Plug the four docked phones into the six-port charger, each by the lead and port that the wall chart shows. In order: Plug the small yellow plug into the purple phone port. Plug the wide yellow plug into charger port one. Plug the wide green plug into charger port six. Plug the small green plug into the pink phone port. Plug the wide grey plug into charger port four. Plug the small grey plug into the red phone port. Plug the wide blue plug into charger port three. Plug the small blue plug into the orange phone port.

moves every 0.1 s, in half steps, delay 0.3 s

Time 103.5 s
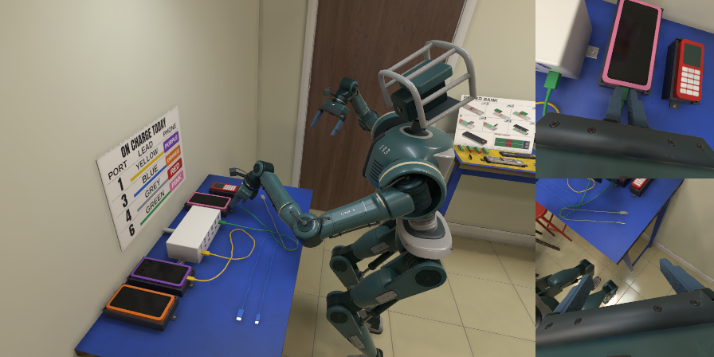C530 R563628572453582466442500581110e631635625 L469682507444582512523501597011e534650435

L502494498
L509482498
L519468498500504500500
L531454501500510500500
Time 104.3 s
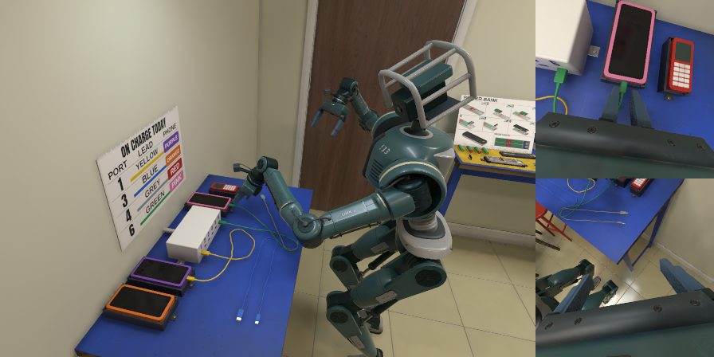C530 R563628572453582466442500581110e631635625 L473676507445582514527501596018e534649432

L531502526502540500500
L531502526502538500500
L531502526502538500500
L533504526502538500500
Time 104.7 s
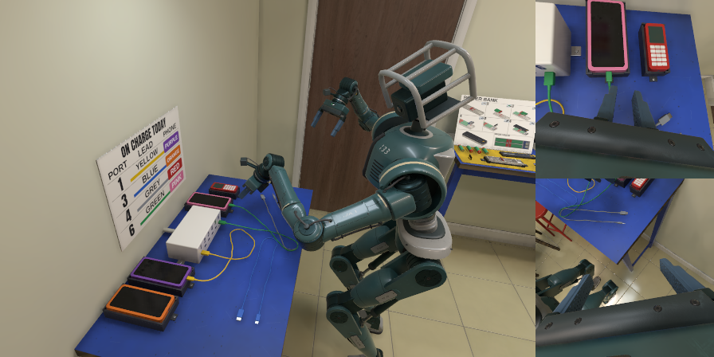C530 R563628572453582466442500581110e631635625 L481673512450582528550501587026e534648428

L533506526502538500500
L533506526500538500500
L533508524500538500500
L533508524502538500500
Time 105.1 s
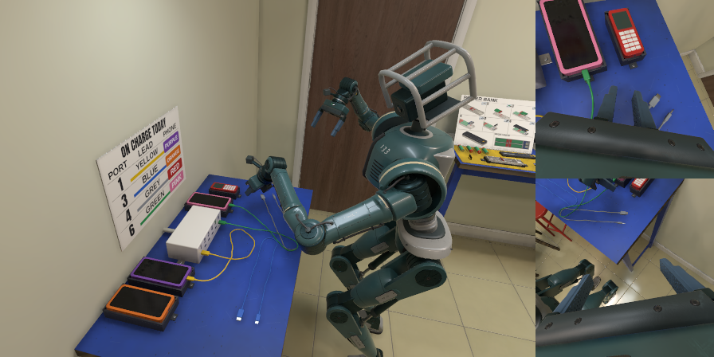C530 R563628572453582466442500581110e631635625 L488673517460581542573500569026e535649426

L533516524502538500500
L532524522502534500500
L529530519502526500500
L520530513500518500500
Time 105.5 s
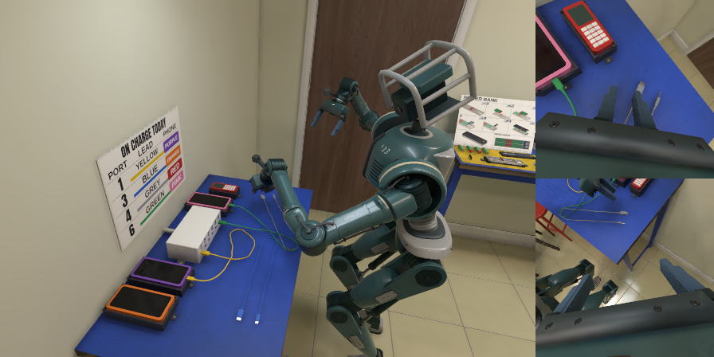C530 R563628572453582466442500581110e631635625 L495675523474581553590500545026e535650425

L513522507
L505510503500502500500
hold
hold
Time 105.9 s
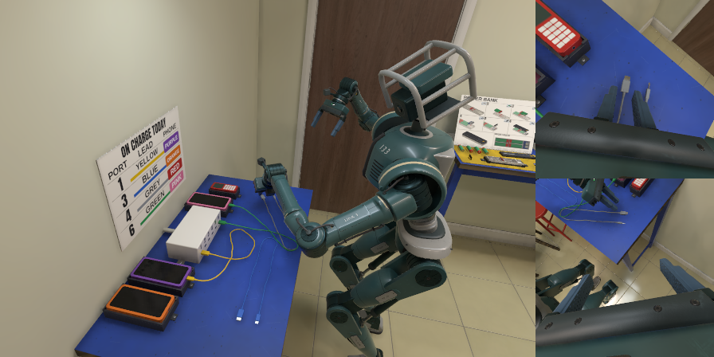C530 R563628572453582466442500581110e631635625 L501681527485580558597500525026e536652426

L496504509500500500496
L492510519
L491520523
L491528521
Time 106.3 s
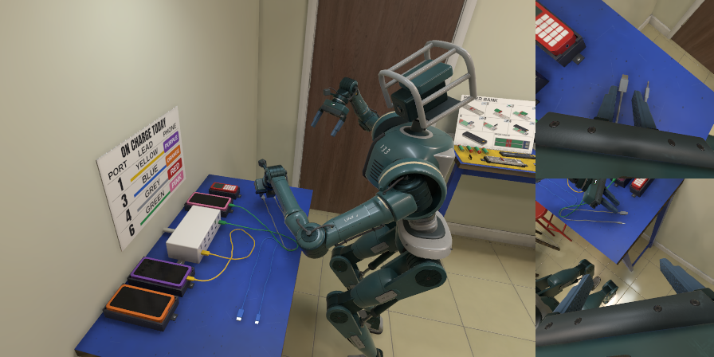C530 R563628572453582466442500581110e631635625 L502682527486580558597500524026e536653426

L495528513
L499522504
L500514500
hold
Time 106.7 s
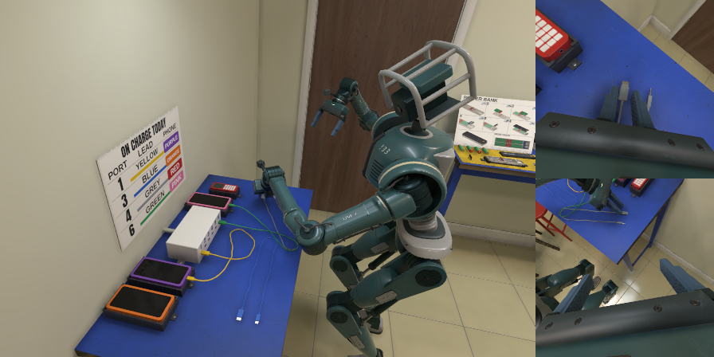C530 R563628572453582466442500581110e631635625 L500686532486580558597500524022e536654431

hold
L500502500500498500478
hold
hold
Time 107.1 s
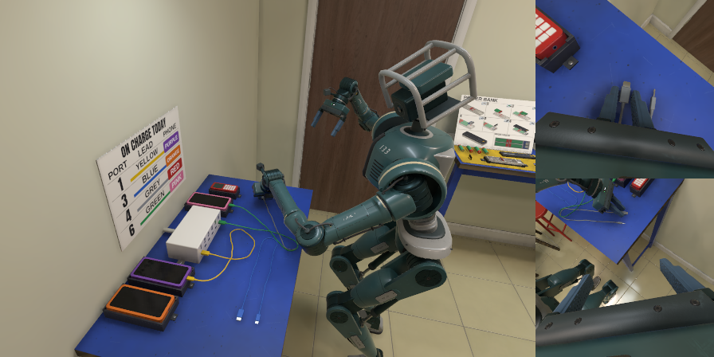C530 R563628572453582466442500581110e631635625 L500689532486580558597500524022e537655431

hold
hold
hold
L500490498
L498474491500496500500
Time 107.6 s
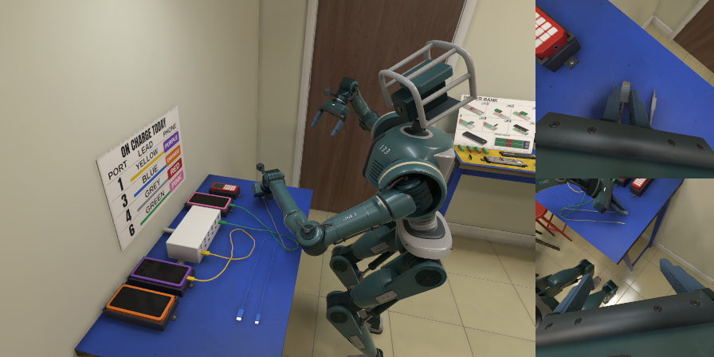C530 R563628572453582466442500581110e631635625 L500689532485580558597500525015e537655431

L487452476500486500500
L481444459500478500500
L472456434500472500500
L465474418500466498500
L463486411500464498500
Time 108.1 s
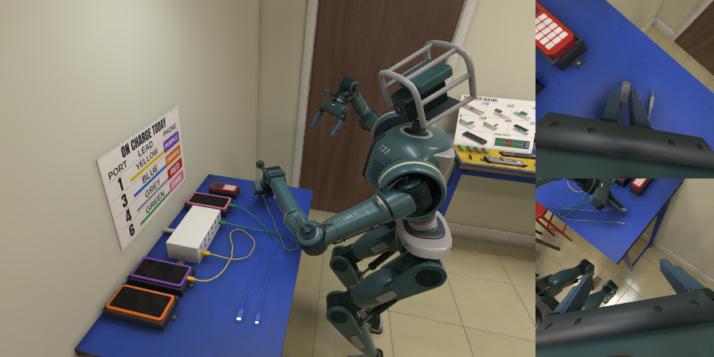C530 R563628572453582466442500581110e631635625 L499684530482580557596500529015e536653429

L463488410500462500500
L463490410498462500500
L461494409498464500500
L461498409500464500500
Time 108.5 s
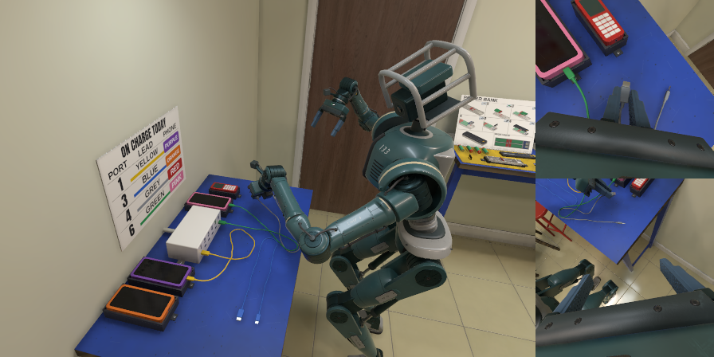C530 R563628572453582466442500581110e631635625 L492677513469580551586500552015e537651418

L463500410500462500500
L463502410500462500500
L464504408500462500500
L464508408500464500500
